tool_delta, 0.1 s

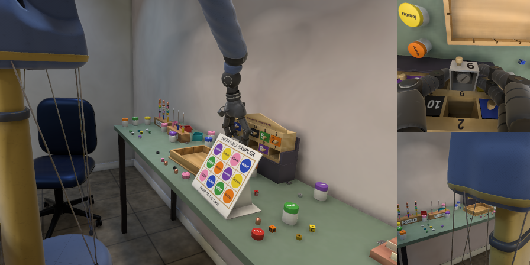R 185 322 1133, 20 97 12, -50 0 86, 50, tips 0 -37 177, 15 36 178, -15 35 178. Base. Camera 442, 1 26 97, 100 -4 0

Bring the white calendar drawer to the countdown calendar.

R500500500500500500505t500497500i500503500m500503500
